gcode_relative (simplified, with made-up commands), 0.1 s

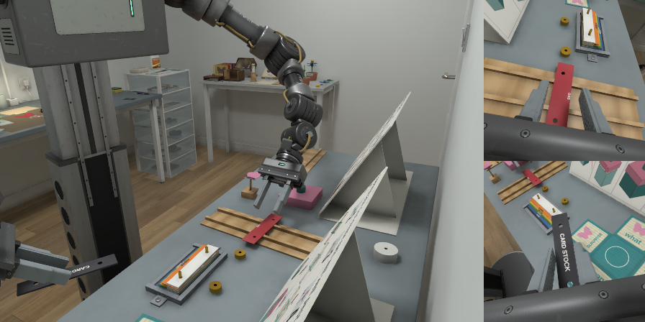R 472 -292 144, 21 76 -62, 96 -27 0, 27. L 482 175 66, 16 -79 -60, -98 -20 0, 44. Base. Camera 990 -407 487, -66 65 -37, 71 70 -3

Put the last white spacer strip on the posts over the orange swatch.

T1 G91 G1 X0.0 Y0.0 Z0.0 A0.0 B0.0 C0.0 S22.5
T2 G91 G1 X-0.5 Y0.5 Z-0.9
